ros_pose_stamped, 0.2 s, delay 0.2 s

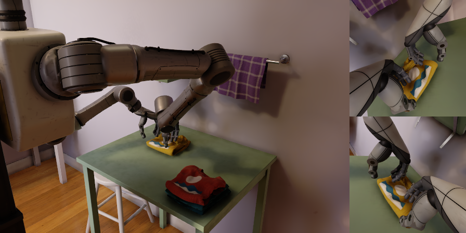R 622 -23 72, -1 3 -100, 92 40 1, 44, tips 14 21 134, 25 81 135, 6 81 135, -11 81 132. L 624 88 72, -2 -2 -100, -90 44 0, 44, tips 14 -21 134, 25 -81 135, 7 -81 135, -11 -81 132. Base. Camera -284 -814 662, 72 59 -36, 64 -77 0
right_pose: {position: {x: 0.6222, y: -0.0228, z: 0.0722}, orientation: {x: -0.548, y: -0.837, z: -0.010, w: 0.011}}
right_gripper: {position: 0.0437}
right_thumb: {thumb_x: 0.0137, thumb_y: 0.0206, thumb_z: 0.1340}
right_index: {index_x: 0.0252, index_y: 0.0806, index_z: 0.1351}
right_middle: {middle_x: 0.0063, middle_y: 0.0805, middle_z: 0.1355}
right_ring: {ring_x: -0.0115, ring_y: 0.0812, ring_z: 0.1315}
left_pose: {position: {x: 0.6238, y: 0.0879, z: 0.0718}, orientation: {x: 0.527, y: -0.850, z: 0.005, w: 0.012}}
left_gripper: {position: 0.0440}
left_thumb: {thumb_x: 0.0137, thumb_y: -0.0206, thumb_z: 0.1340}
left_index: {index_x: 0.0246, index_y: -0.0806, index_z: 0.1352}
left_middle: {middle_x: 0.0065, middle_y: -0.0810, middle_z: 0.1349}
left_ring: {ring_x: -0.0113, ring_y: -0.0809, ring_z: 0.1315}
base: {forward: 0.0000, left: 0.0000, turn_left: 0.000}

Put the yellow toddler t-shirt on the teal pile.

right_pose: {position: {x: 0.6271, y: -0.0226, z: 0.0380}, orientation: {x: -0.537, y: -0.843, z: -0.004, w: 0.001}}
right_thumb: {thumb_x: 0.0140, thumb_y: 0.0206, thumb_z: 0.1340}
right_index: {index_x: 0.0245, index_y: 0.0804, index_z: 0.1354}
right_middle: {middle_x: 0.0063, middle_y: 0.0807, middle_z: 0.1352}
right_ring: {ring_x: -0.0114, ring_y: 0.0809, ring_z: 0.1316}
left_pose: {position: {x: 0.6260, y: 0.0892, z: 0.0376}, orientation: {x: 0.537, y: -0.844, z: -0.003, w: 0.000}}
left_gripper: {position: 0.0445}
left_thumb: {thumb_x: 0.0134, thumb_y: -0.0201, thumb_z: 0.1337}
left_index: {index_x: 0.0249, index_y: -0.0809, index_z: 0.1353}
left_middle: {middle_x: 0.0065, middle_y: -0.0807, middle_z: 0.1347}
base: {forward: 0.0003, left: 0.0000, turn_left: 0.000}
